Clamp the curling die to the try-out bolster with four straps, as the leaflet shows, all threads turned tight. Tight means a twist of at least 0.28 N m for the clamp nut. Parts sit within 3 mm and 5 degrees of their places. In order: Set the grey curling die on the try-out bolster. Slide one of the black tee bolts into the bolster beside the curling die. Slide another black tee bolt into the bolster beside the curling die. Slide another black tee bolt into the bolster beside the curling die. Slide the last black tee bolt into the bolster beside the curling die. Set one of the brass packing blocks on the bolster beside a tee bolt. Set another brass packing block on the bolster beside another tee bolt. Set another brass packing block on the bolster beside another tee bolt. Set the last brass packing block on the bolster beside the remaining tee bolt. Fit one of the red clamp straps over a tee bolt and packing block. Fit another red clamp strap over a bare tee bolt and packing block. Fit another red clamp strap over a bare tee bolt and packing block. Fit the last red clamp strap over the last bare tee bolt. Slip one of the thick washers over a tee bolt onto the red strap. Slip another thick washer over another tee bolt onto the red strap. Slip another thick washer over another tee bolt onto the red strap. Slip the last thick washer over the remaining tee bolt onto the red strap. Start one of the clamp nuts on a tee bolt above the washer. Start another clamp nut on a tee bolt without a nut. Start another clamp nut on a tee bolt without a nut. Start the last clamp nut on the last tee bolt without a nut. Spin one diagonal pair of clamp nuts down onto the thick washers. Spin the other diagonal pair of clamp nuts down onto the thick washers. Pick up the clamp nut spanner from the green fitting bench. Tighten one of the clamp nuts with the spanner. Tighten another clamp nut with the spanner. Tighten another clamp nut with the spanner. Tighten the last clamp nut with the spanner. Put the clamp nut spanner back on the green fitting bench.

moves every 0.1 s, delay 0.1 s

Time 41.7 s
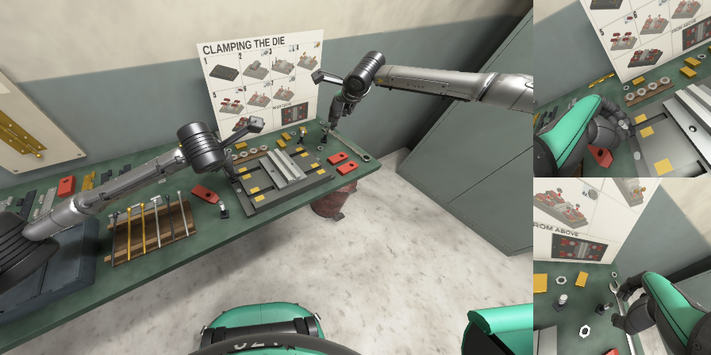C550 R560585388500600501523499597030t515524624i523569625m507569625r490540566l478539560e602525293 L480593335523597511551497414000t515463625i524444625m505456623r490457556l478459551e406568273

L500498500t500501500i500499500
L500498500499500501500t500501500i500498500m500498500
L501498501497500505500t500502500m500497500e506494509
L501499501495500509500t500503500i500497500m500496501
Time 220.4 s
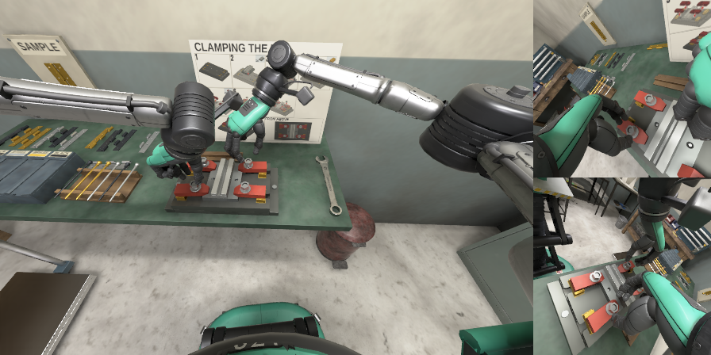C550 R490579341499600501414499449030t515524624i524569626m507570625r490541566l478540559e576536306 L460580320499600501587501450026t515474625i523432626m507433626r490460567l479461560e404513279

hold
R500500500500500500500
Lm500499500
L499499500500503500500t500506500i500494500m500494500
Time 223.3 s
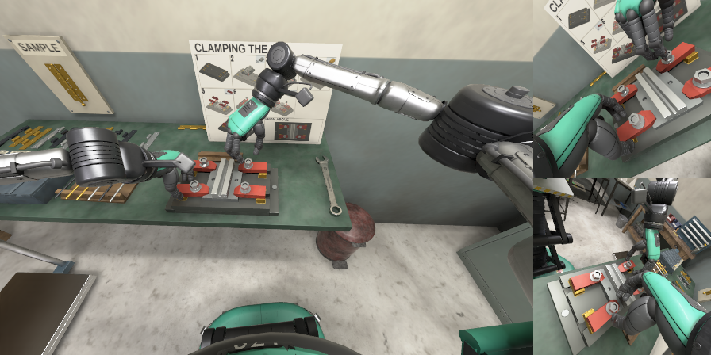C550 R491579341500600501414500449030t515524624i524569626m507570625r490541566l478540559e576536306 L452591322499600500499500400044t515483625i523423626m507424626r490460567l479461560e381525251

L500499501501501500500
L500498499
L500491497t500499500e499495497
L500483496
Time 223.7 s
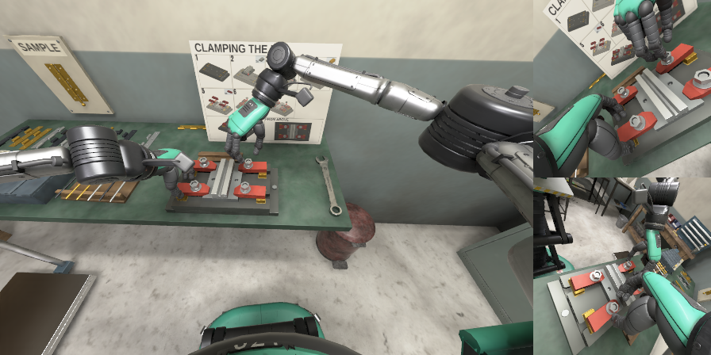C550 R491580341500600501414500449030t515524624i524569626m507570625r490541566l478540559e576536306 L452590323499600501497500400044t515483625i523423626m507424626r490460567l479461560e381525251

L500479497
L500480498
L500488499
hold
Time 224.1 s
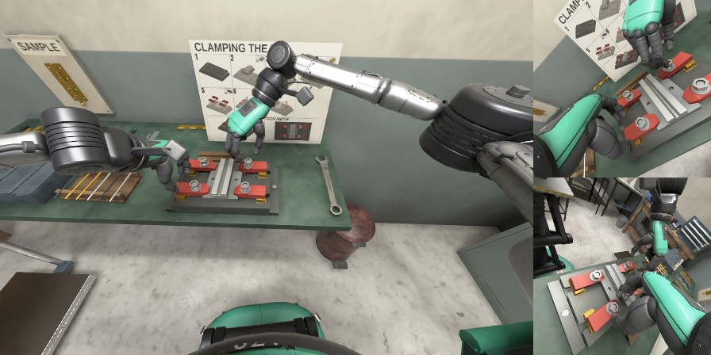C550 R491579341500600501414500449030t515524624i524569626m507570625r490541566l478540559e576536306 L452583321499600501498501400044t515483625i523423626m507424626r490460567l479461560e380522249

hold
hold
Rt500502500i500498500m500499500 L502499499500495500500t500494500i500506500m500506500
Rt501510498i499494498m500495498r500500499l501500499 L504498499500488500500
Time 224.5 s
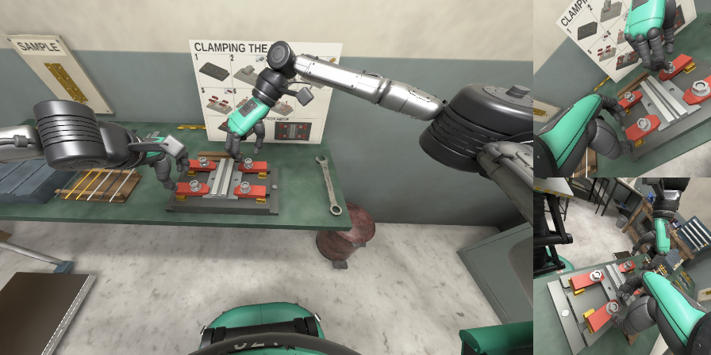C550 R491579341500600501414500449030t515524624i524569626m507570625r490541566l478540559e576536306 L452582321499600501498501400043t515482625i523424626m507424626r490460567l479461560e380522248

Rt500502500i500497500m500498500r499500500l500499500 L507497499499477500500i500506500m500506500e512488525
Rt501510498i499495499m499495499r500500498l500500499 L509497499499466500500t500495500i500505500m500505500e521481537
Rt500496501i500502501m500501501r500500501l500500501 L512496499500457500500t501490498i500506499m500505499r500500498l500500499e532478547
R500499500 L513496499500453500500t500498500i500502500m500502500r500500499e540483550
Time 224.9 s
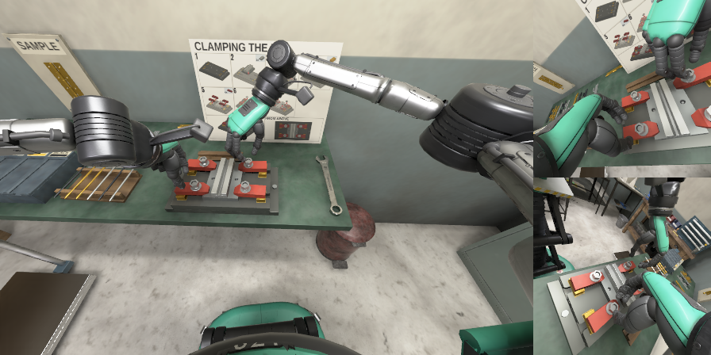C550 R491579341500600501414500449018t515532623i523564625m506566625r490540565l478539559e577535306 L455580321500600500536500407028t515475625i523431626m507432626r490460567l479461560e386517258

L513497499500456500500e540489544
L511499498500462501500t499503500
L507501498500473501500l500500501
L504501499500484500500e517495512
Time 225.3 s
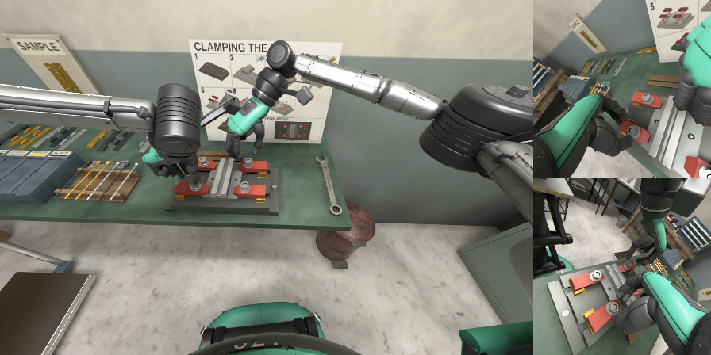C550 R490579341500600501414500449026t515526624i524567626m507567625r490540566l479539560e576536306 L460580320499600500582501443026t515474624i523433626m507433626r490460566l478461559e401513276

Le507493503
L501499500500498500500
hold
hold
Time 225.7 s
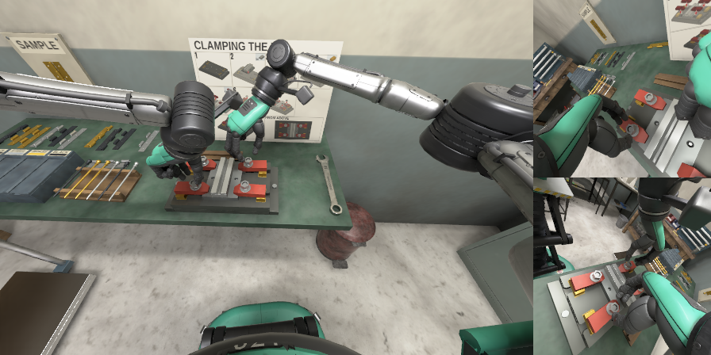C550 R490579340500600501414500449026t515526624i524567626m507567625r490540566l479539560e576535306 L460579320499600500587501451026t515474624i523433626m507433626r490460566l478461560e405511279

R501499500500505500500t500498500i500503500m500502500 L499496500
R502499499500512500500t500492500i500509500m500508500 L498492500
R504498499500523500500t500491500m500508500e523494492 L494483503e497491492
R505498500500534500500m500506500e531490489 L489475507e495481488
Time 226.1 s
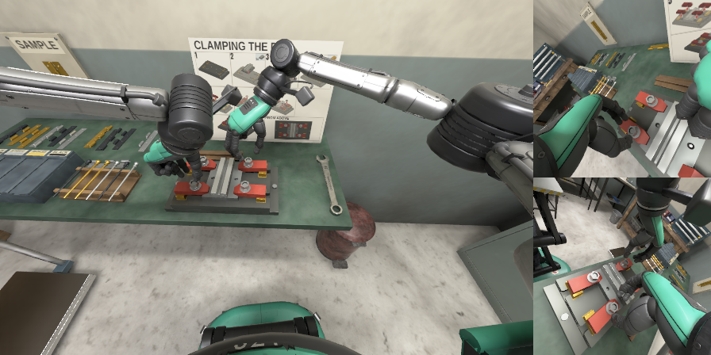C550 R491578340500600501409500459035t515522624i524572626m507572625r490540566l479539560e579535305 L460577320500600500587500451026t515474624i523433626m507433626r490460566l478461560e405510278

R506498500500543500500t500497500e534485486 L481468512e490481482
R507499499500547500500e531482485 L475465515e486488480
R506498500500548501500e524478487 L473467516e486493482
R505498500500547501500 L475472515
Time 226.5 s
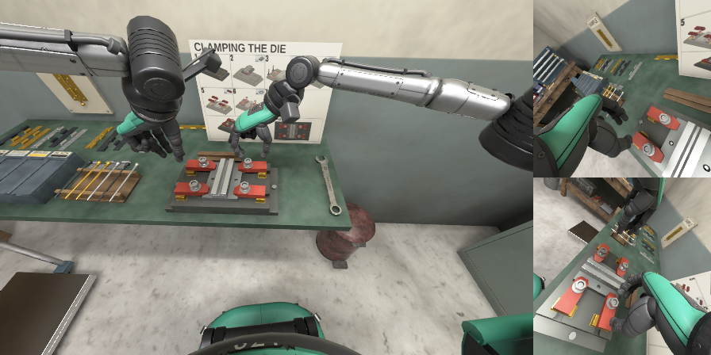C550 R494578341500600501402500520044t515517624i524576626m507576625r490540566l479539560e591530300 L451564326500600500587500451026t515474624i523433626m507433626r490460566l478461560e401504272

R506499499500546500500e506487495 L482480511
R506498500500546500500e499496500 L488486508
R506499501500548500500 L494493504
R506500501500549500500
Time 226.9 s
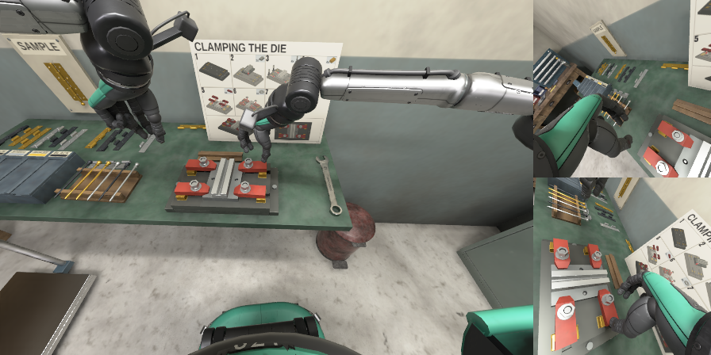C550 R496578340499600501435499576044t515517624i524576626m507576625r490540566l479539560e595524298 L444557330500600500587500451026t515474624i523433626m507433626r490460566l478461560e397503267

R506500501500544500500
R505503501500536500500
R503506500500525499500e481498508
R501507500500513499500
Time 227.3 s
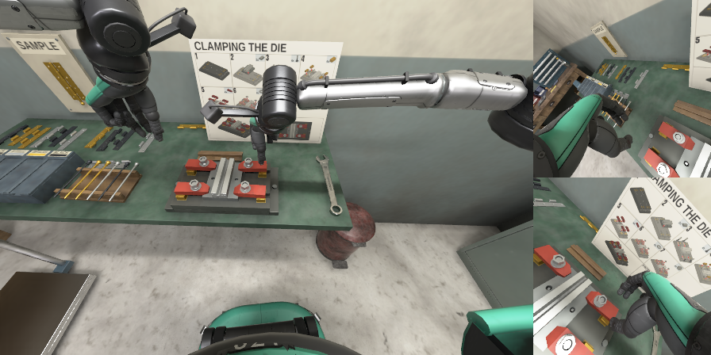C550 R498579341498600501487499599044t515517624i524576626m507576625r490540566l479539560e589523301 L444556330499600500587501451026t515474624i523433626m507433626r490460566l478461560e397503267

R501504500500505499500 L500499500
hold
hold
hold
R499508500499501500500
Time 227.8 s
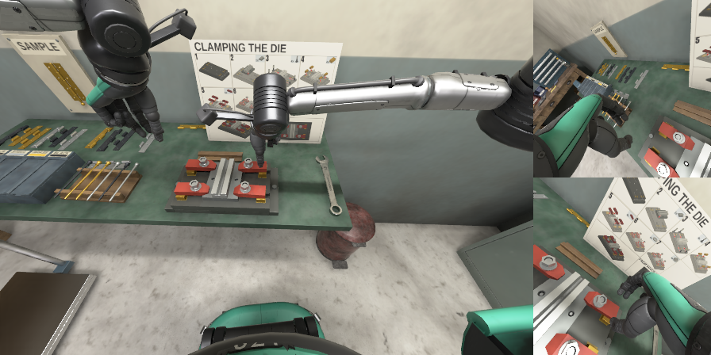C550 R499581341499600501495499600044t515517624i524576626m507576625r490540566l479539560e585523302 L444556330499600500587501451026t515474624i523433626m507433626r490460566l478461560e397503267

R499516500
R500520499500501500500
R500518499
R500513497500501500500
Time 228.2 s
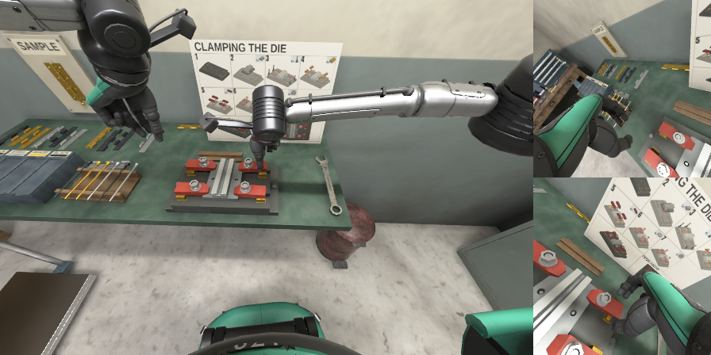C550 R499586341500600500496500600044t515517624i524576626m507576625r490540566l479539560e585526303 L444556330499600500587501451026t515474624i523433626m507433626r490460566l478461560e397503267

R500506496500502500500
R499502495500503500500
R499500495500503500500
R500499496500502500500
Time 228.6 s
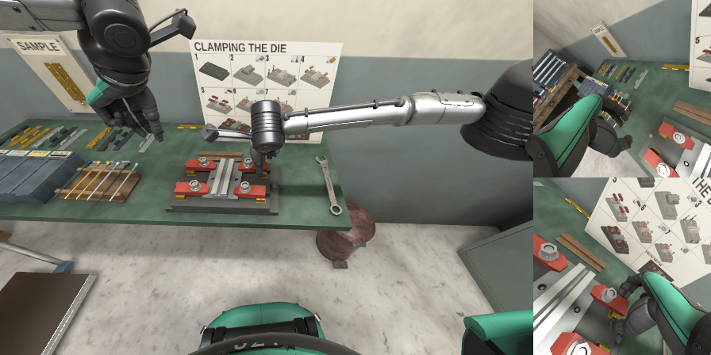C550 R498590340499600500498500600044t515517624i524576626m507576625r490540566l479539560e584527303 L444556330499600500587501451026t515474624i523433626m507433626r490460566l478461560e397503267

R500499497
R500500499500501500500
R500498500
R500491502e501491499
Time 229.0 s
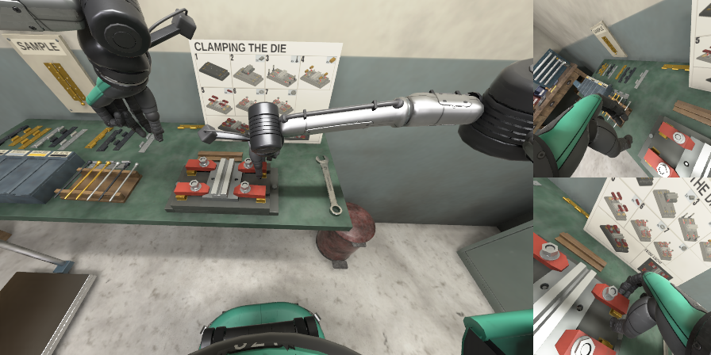C550 R498590338499600500501500600044t515517624i524576626m507576625r490540566l479539560e583528304 L444556330499600500587501451026t515474624i523433626m507433626r490460566l478461560e397503267

R500482503e500490499
R500479503e500490499
R501481501
R501487501
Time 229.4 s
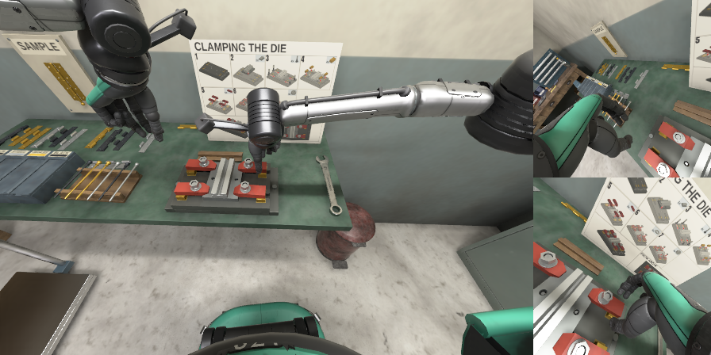C550 R498584339499600500501500600044t515517624i524576626m507576625r490540566l479539560e583524303 L444556330499600500587501451026t515474624i523433626m507433626r490460566l478461560e397503267

hold
hold
hold
hold
R499499500500495500500t500504500i500497500m500497500 L503503498
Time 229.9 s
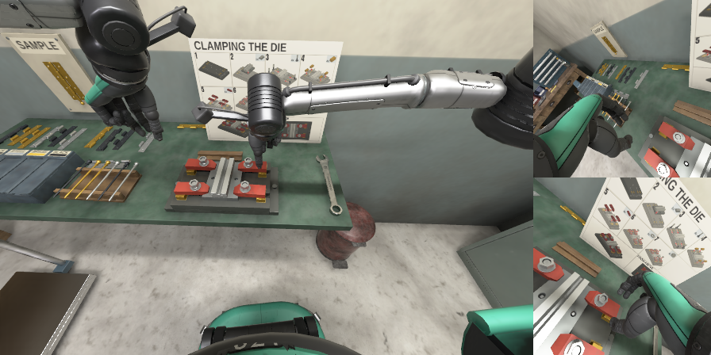C550 R499580339499600500501500600044t515517624i524576626m507576625r490540566l479539560e584522303 L444556330499600500587501451026t515474624i523433626m507433626r490460566l478461560e397503267

R498498500500488500500t500506500i500494500m500495500 L507508496
R497498500500477500500m500495500 L513516492
R496498500500467500500t500504500i500494500m500495500e520502491 L518524488
R496498500500459500500t500504500m500495500e523502489 L523532485
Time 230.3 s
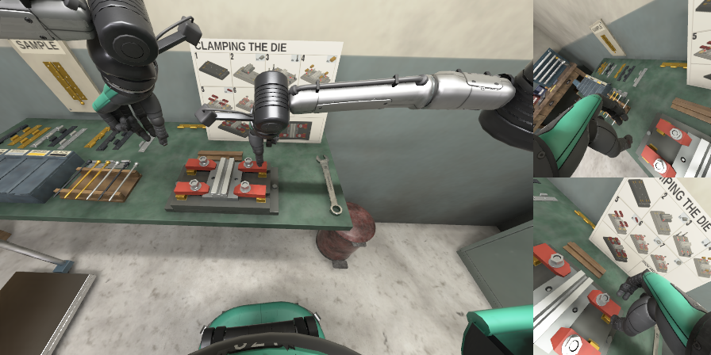C550 R498580340500600500484500599034t515522624i524571626m507572625r490540566l479539560e587523302 L447560328499600500587501451026t515474624i523433626m507433626r490460566l478461560e398503268

R495497501500454501500i500497499m500498499e522504489 L526536484
R494498501500452501500t501516497i499492498m499493498r500500498l500500498e514506493 L523535485
R494497502500452501500t500501500i500499500m500499500r500500499l500499500 L518528488
R494498501500453501500t501509497i500496499m500495499r500500498l500500499 L512519492
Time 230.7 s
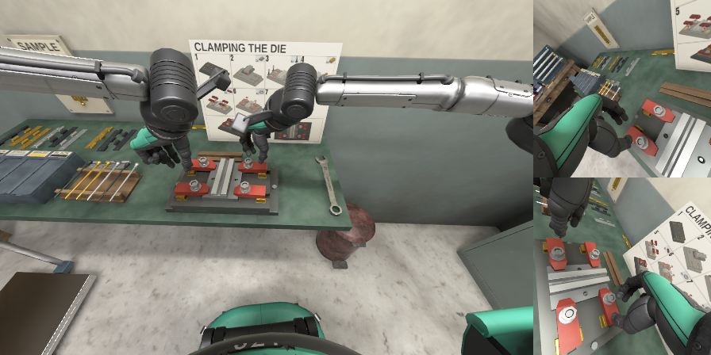C550 R495580340500600500428500570023t515528624i523565625m506567624r490540566l479539559e595525298 L456574322499600500587501451026t515474624i523433626m507433626r490460566l478461560e403506275

R494498501500454501500t499493501i501504501m500503501r500500501l500500501 L507511496
R494498501500453501500 L503506498
R494498501500452501500m500503501
R493499501500455501500
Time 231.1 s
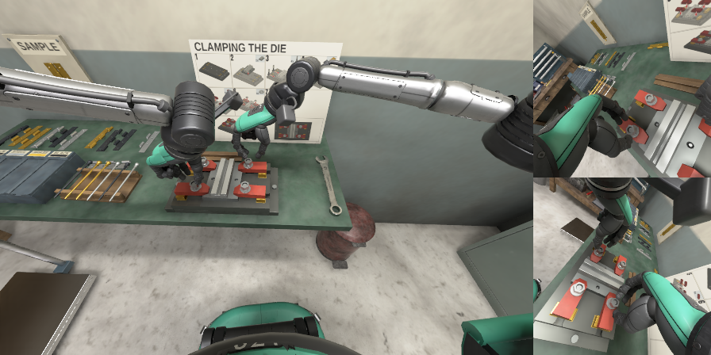C550 R493579340500600501401500510022t515529624i524566625m506566625r490540566l478539559e591531300 L460580320499600500587501451026t515474624i523433626m507433626r490460566l478461560e406508279

R494500500500460500500
R496501500500470500500e472503509
R498501500501482500500e483499505
R499501500501491500500
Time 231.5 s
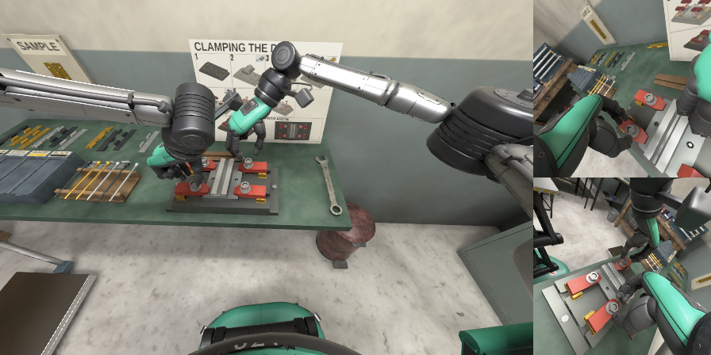C550 R491579341500600500411500455026t515526624i524567625m506567625r490540566l478539560e578536305 L460580320499600500587501451026t515474624i523433626m507433626r490460566l478461560e406508278

hold
hold
hold
R500502500 L499502500
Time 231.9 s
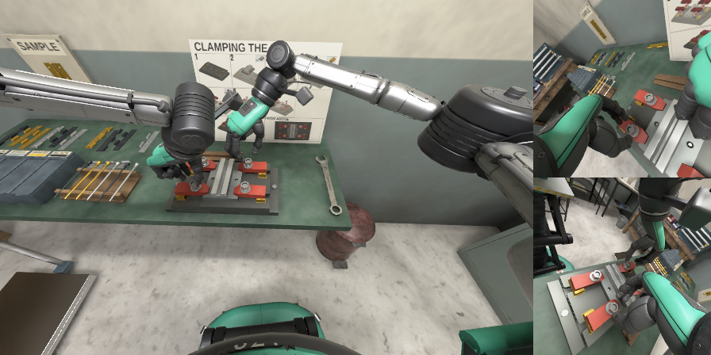C550 R490579341499600501414500448026t515526624i524567625m506567625r490540566l478539560e576536306 L460580320499600500587501451026t515474624i523433626m507433626r490460566l478461560e406509278

R501505499 L499505500
R501509499 L499509500
R500511499 L500512499
R500510499 L500510499
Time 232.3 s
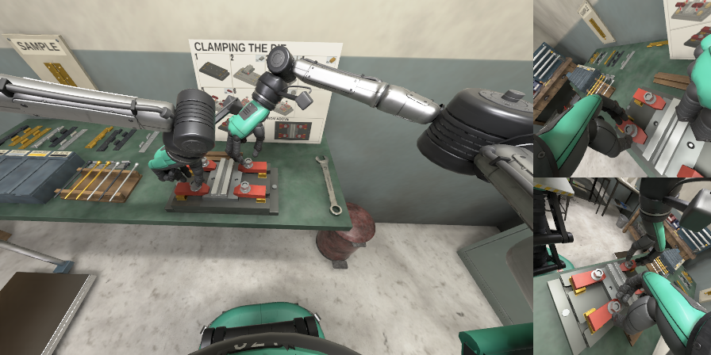C550 R491582341500600501414500448026t515526624i524567625m506567625r490540566l478539560e576537306 L460583320499600500587501451026t515474624i523433626m507433626r490460566l478461560e406510279

R500507499 L500506500e502498501
R500503500 L500503500e503498501
hold
hold
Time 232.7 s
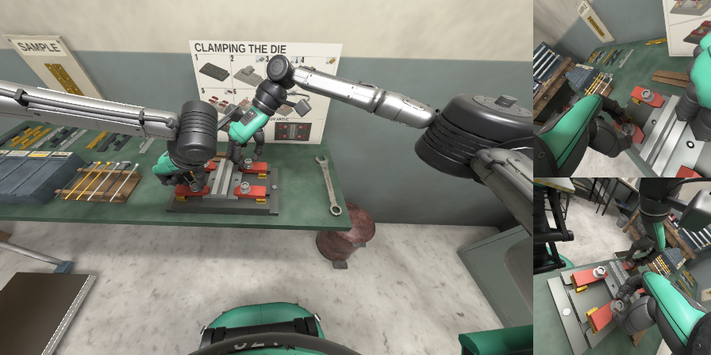C550 R490585341500600501414500448026t515526624i524567625m506567625r490540566l478539560e576539306 L460586320499600500587501451026t515474624i523433626m507433626r490460566l478461560e406510280

hold
R500499500500503501500t500502500i500497500m500498500 L500499500500503500500t500498501i500504500m500503500
R500499500500506501500t500505500i500495500m500495500 L500499500500506500500t500496501i500506500m500506500
R500500500500509500500i500495500 L500500499500509500500i500506500
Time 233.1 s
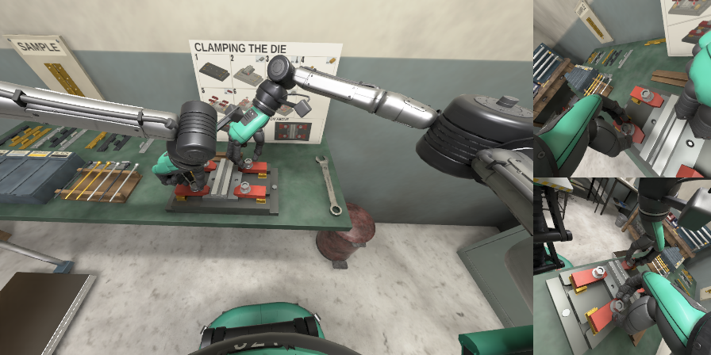C550 R490585341499600501413499451024t515527624i524566625m506566625r490540566l478539560e577539305 L460586320499600500586501448023t515473624i523435626m507434626r490460566l478461560e406510279

R500500499500512500500t500504500i500496500m500496500 L500500499500513500500t500497500i500502500m500501500
R500500499500521500500e518495495 L500500500500523500500t501490497i500505498m499504498l501500499
R501500499500531500500t502513496i499493497m500494497r500500498l501500498 L500499500500533500500t501488497i499506498m499505498r500500497l501500497
R500499500500539500500t502514495i498493497m500494497r500500497 L499499499500541500500t500491498e471502470
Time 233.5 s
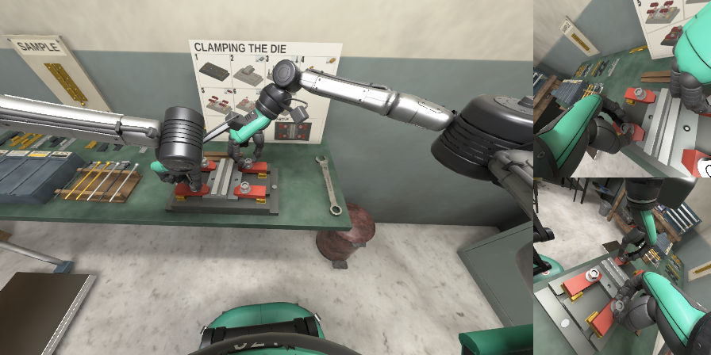C550 R490585340499600501404500473016t515531624i524562626m506562625r490540566l478539559e582538304 L460586320499600500569500428014t516469624i524439625m506439625r490460566l479461559e402510276

R500499499500544500500t502514495i498493497m500494497l501501497 L499499499500546500500t500489497i499507498m500505498r500500497l501500497
R499499499500545500500t503514495i498491497r500500497e517477492 L500499499500546500500t500488496r500500497l501499497
R499499499500544501500t503517494i498489496m499493497r500500497l501500498 L500500499500544499500i499509497
R499499499500544500500t504522491i498486495m499491496r500500497l500500498 L500500500501543499500t500490497i499507498m500503499r500500497l500500498
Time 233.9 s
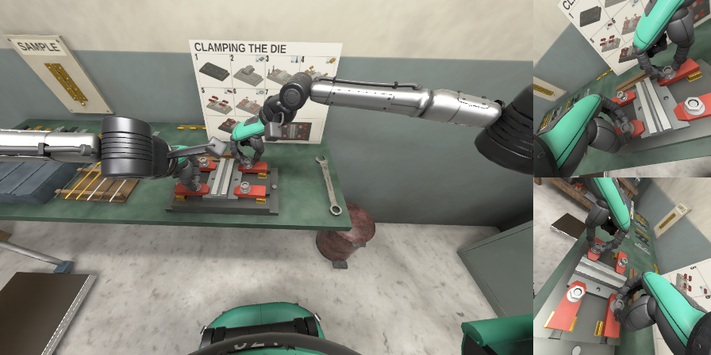C550 R490585341500600501406499534011t514534623i524561625m506560624r490540562l479540556e591531301 L460586320499600499512500401012t516467624i524439625m506441624r490460561l479460555e389513262

R499499499500545500500t505524490i498485495m499489495r500500497l500500498e494493503 L500499500501544499500t500491497r500500497l500500498e482512468
R499499500500546500500t505523491m500490496l500500498 L499499500500544500500t500492498m500502500l500500498
R499499500500546500500r500501497l500501498 L499499500500543499500r500499498l500499498
R499499500500547500500t506520493i497487496m500492497l500501498e471494511 L500499500500541499500t500493498i499506498
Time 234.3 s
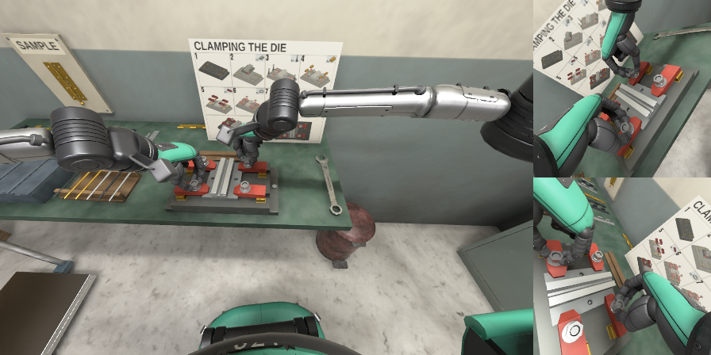C550 R490585340499600501445499583010t513535623i525560625m506559624r490540559l479540554e589527301 L460586320498600500451499413012t515467624i524439625m506441625r491460558l479460553e382518250

R499499500500548499500t505516495i497491497m500494498l500501498 L499500500500541500500t500494499i499505499m500501500l500499499e497516503
R499499500500549499500t505512497i497493498m500496499r499501498 L499500501500542500500t500496499i499504499r499498500
R498499500500551499500t505508498i498495498m500499500l500501499e473502508 L499500500500544499500t500497499m501500500l500500501e504518516
R498499500499553499500t504505499i499496499m500501500 L501500500500548500500t500498499i499503499r499499502l500500502
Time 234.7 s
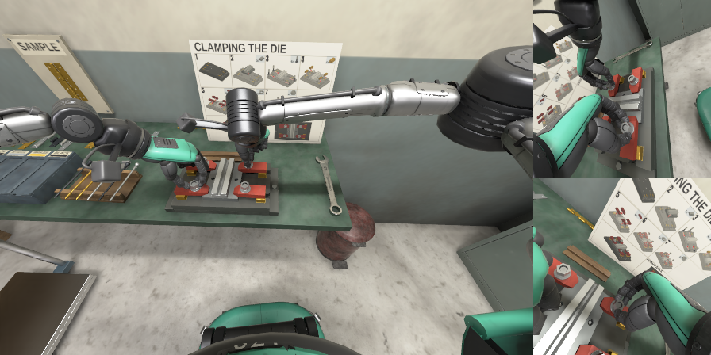C550 R490585340499600501510499599011t513533624i524561625m506559624r490542557l478541552e576526306 L460586320499600500410499455013t515468624i524439626m506441625r490458557l479459552e381523250

R498500500499555498500t504504499i500497499m500501500r500501500e447503505 L501501500500552500500r500501503l500501503
R498500499499556499500t504503499m500502500r500501501l501499501e446492501 L501500500500554500500t500498500i500503499m500499500r500501503l501501503e521503540
R498500500499553499500r500500502l501499502e452481496 L501500501500552499500t500496499i500504499m500500499r500501502
R499499500499534499500t504507498i499496498m500498499 L501499501500534499500t501493499i500505499m499502499l501500500
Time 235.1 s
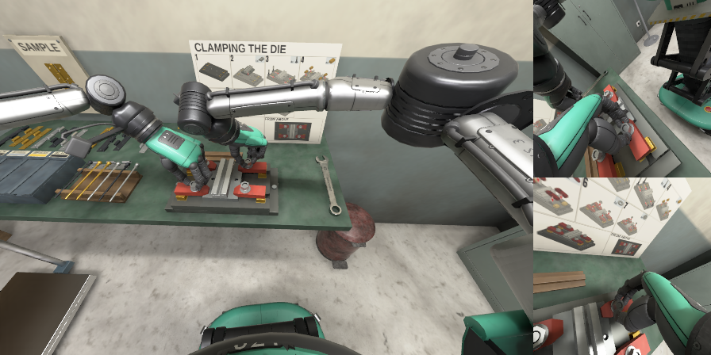C550 R490585341499600501577500564014t514532624i524561625m506561625r490542557l478541552e556526308 L460586320500600500404500528014t515469624i524439625m507440625r490459561l479460555e386527263

R499498499499514499500t503512497i499494498m500495499 Lr500500498l500499499
Rt500517495i498492498m500491497r500501499l500500499 L500499499500502501500r500499498l500499498
Rt499512496i499494498m500492497r500501498 Lt501495499i499504499r500499498
Ri499494498l500501498 Lt501497499m501500500
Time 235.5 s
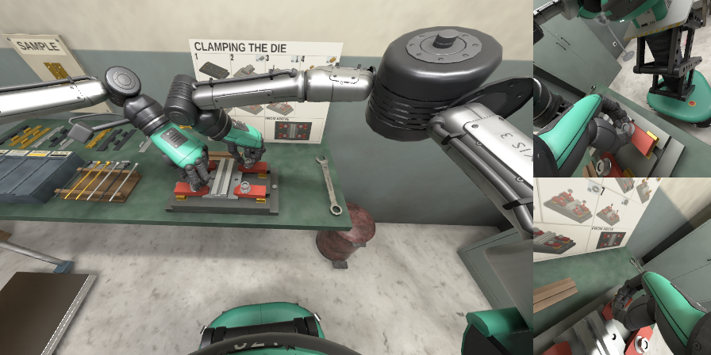C550 R490585341500600501589500546010t518535624i523559625m506562625r490542558l478541552e548523307 L460586320500600500412500547013t515468625i524439626m506441625r490458560l478459554e391527269

R500499499500496500500t499507498i499496499m500495498l500501499 L500500499500496500500t500498499i499503499r500500501
R501499499500478500500t500503500i500499500m500498500r500500501l500500501e516489500 L500500499500478500500t500499500i500501500m499500500r500500501
R501499499500458500500t501500500i500501500m500501500 L500500499500458500500t499500500i500499500m499500500
R501499498500447500500t500499500i500502500m500502500 L499499499501447500500t500501500i500498500m499499500
